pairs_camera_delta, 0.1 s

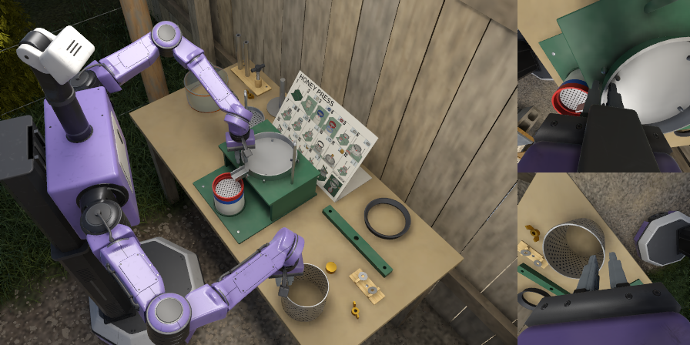R 72 309 1276, 1 60 80, -100 9 -5, 22. L -60 -51 1572, 2 59 81, 99 -12 6, 18. Base. Camera 1394, -1 -59 -80

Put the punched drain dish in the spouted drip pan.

R: position x=+0 y=+0 z=+0 | L: position x=-2 y=-14 z=-18 | base forward=+0 left=+0 turn_left=+0.0
